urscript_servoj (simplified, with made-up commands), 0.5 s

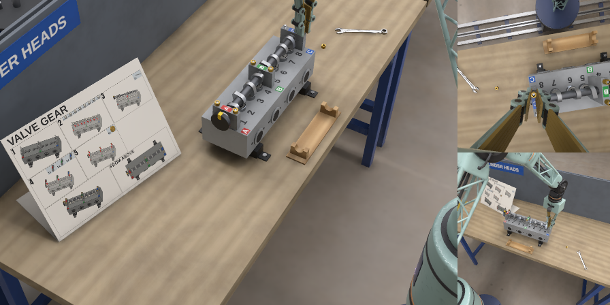R joints 30 34 97 0 49 168, 707 -390 202, 0 0 -100, 30 95 0, 12. Torso joints 120. Camera 59 1106 1438, 35 -58 -74, -86 -51 0
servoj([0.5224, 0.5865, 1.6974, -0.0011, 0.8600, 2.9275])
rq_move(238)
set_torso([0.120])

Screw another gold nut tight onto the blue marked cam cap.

servoj([0.5219, 0.5862, 1.6981, -0.0027, 0.8586, 2.3570])
rq_move(217)
